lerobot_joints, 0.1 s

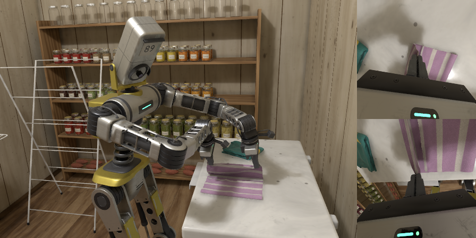R joints 75 8 -91 101 -107 66 -94, 346 128 939, 1 41 -91, 11 -91 -40, 2. L joints 72 23 -76 79 -124 99 58, 541 151 944, 17 25 -95, 13 -96 -23, 3. Torso joints 458. Base. Camera 733 -1065 1535, -39 87 -30, 92 40 -4
{"right_j1.pos": 75.1, "right_j2.pos": 8.2, "right_j3.pos": -90.6, "right_j4.pos": 100.7, "right_j5.pos": -106.7, "right_j6.pos": 66.1, "right_j7.pos": -93.5, "right_grip.pos": 2, "left_j1.pos": 72.5, "left_j2.pos": 22.9, "left_j3.pos": -76.2, "left_j4.pos": 79.2, "left_j5.pos": -123.8, "left_j6.pos": 99.1, "left_j7.pos": 58.3, "left_grip.pos": 2, "t1.pos": 458.2, "forward.pos": 0.0, "left.pos": 0.0, "turn_left.pos": 0.0}

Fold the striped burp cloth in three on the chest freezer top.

{"right_j1.pos": 75.1, "right_j2.pos": 6.5, "right_j3.pos": -90.7, "right_j4.pos": 99.3, "right_j5.pos": -106.0, "right_j6.pos": 66.1, "right_j7.pos": -95.3, "right_grip.pos": 4, "left_j1.pos": 72.0, "left_j2.pos": 25.3, "left_j3.pos": -75.8, "left_j4.pos": 81.2, "left_j5.pos": -123.6, "left_j6.pos": 99.5, "left_j7.pos": 59.3, "left_grip.pos": 4, "t1.pos": 458.2, "forward.pos": 0.0, "left.pos": 0.0, "turn_left.pos": -1.0}
